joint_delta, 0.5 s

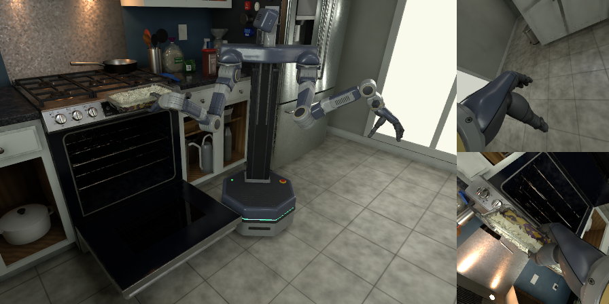R joints 26 48 4 74 -89 -110 -124, 302 -588 970, -63 -68 38, -33 -21 -92, 49, tips 16 47 121, 21 111 122, 3 111 124, -15 108 121, -28 104 102. L joints -8 62 54 92 -63 -86 7, 470 493 851, 0 0 -100, -28 -96 0, 96, tips 15 12 123, 21 -106 124, 4 -106 125, -13 -107 122, -28 -104 102. Torso joints 416. Camera 1657 -189 1358, -89 -1 -45, -2 100 2

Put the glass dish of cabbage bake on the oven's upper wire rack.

R507492486507474514502485t501521490i501479506m501479503r500479504l501496502 L502502500500500499498500 T453
